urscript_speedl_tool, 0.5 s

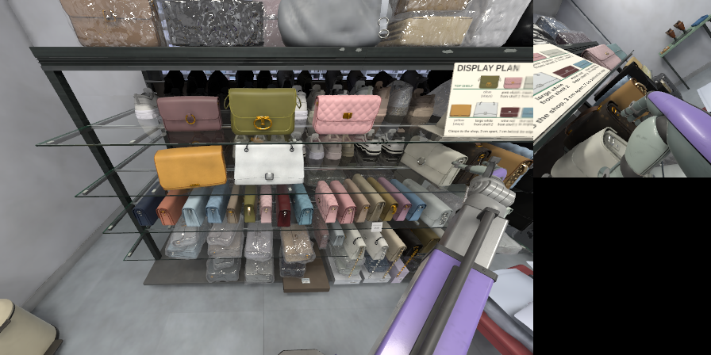R 753 319 574, 11 11 99, 99 0 -11, 83, tips 15 -2 122, 21 96 121, 4 97 123, -13 97 119, -28 96 102. Base. Head -2 33. Camera 1347, 0 55 84, 100 0 0

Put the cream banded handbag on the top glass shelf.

speedl(in_tool([-0.045, 0.033, 0.023, -0.03, 0.02, 0.00]), a=5)
rq_move(27)
set_thumb([0.000, 0.000, 0.000])
set_index([0.000, 0.000, 0.000])
set_middle([0.000, 0.000, 0.000])
set_ring([0.000, 0.000, 0.000])
set_little([0.000, 0.000, 0.000])
set_base([0.000, 0.000, 0.000])
set_head([0.00, 0.00])
